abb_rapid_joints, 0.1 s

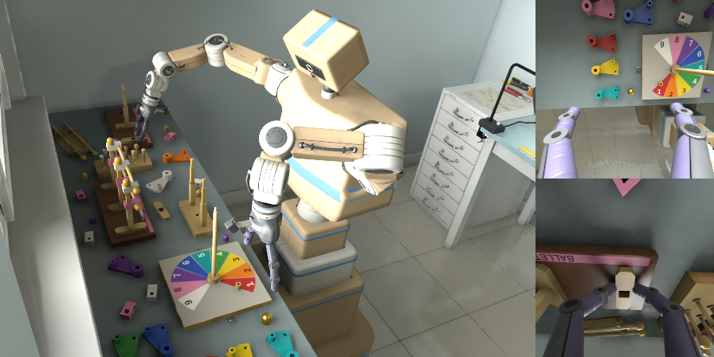R joints 106 69 -120 71 -52 9 6, 468 -581 38, 36 1 -93, -1 100 0, 22, tips 0 -20 146, 0 19 147. L joints 150 36 -138 92 -81 42 -140, 400 377 260, 0 0 -100, 0 -100 0, 126, tips 0 75 146, 0 -74 147. Torso joints 378. Base. Camera 779 1065 1051, -39 -71 -58, -90 42 9
T_ROB_R: MoveAbsJ [105.9,69.0,-119.7,71.4,-52.1,8.5,5.9], vmax, fine, tool0;
T_ROB_R: g_MoveTo 22.2;
T_ROB_R: Set_thumb [0.0,-19.9,145.6];
T_ROB_R: Set_index [0.0,18.9,146.7];
T_ROB_L: MoveAbsJ [149.6,35.9,-138.5,91.7,-80.8,41.9,-139.9], vmax, fine, tool0;
T_ROB_L: g_MoveTo 126.1;
T_ROB_L: Set_thumb [0.0,74.6,146.0];
T_ROB_L: Set_index [0.0,-74.0,146.6];
Set_torso [378.2];
Set_base [0.0,0.0,0.0];

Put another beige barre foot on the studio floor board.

T_ROB_R: MoveAbsJ [106.1,69.1,-119.7,71.6,-52.4,8.4,5.9], vmax, fine, tool0;
T_ROB_R: g_MoveTo 8.0;
T_ROB_R: Set_thumb [0.0,-18.9,145.6];
T_ROB_R: Set_index [0.0,17.9,146.7];
